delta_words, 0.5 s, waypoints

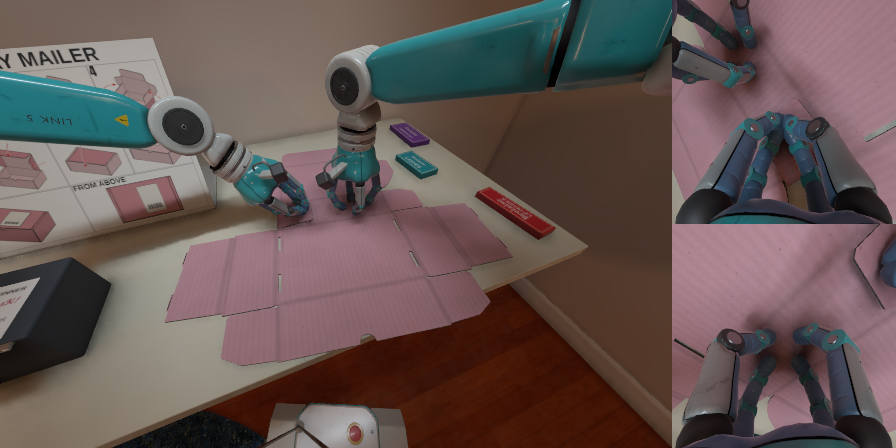R 26 296 341, -1 100 0, -19 -1 98, 25, tips 0 -19 123, 21 0 123, 0 19 123, -20 0 123. L -77 287 320, 60 79 13, 20 1 -98, 0, tips 0 5 123, 6 0 124, 0 -6 123, -6 0 123. Base. Head 2 46. Camera 311, -2 72 69, 100 3 0

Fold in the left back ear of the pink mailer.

R right 4 down 11 near 1 tipnear 1 tipright 1 open 7t500498501i507500503m500505503r499500501 L left 24 up 75 near 2 ccw 3t500477483i467500471m500531473r532500472 B500500500
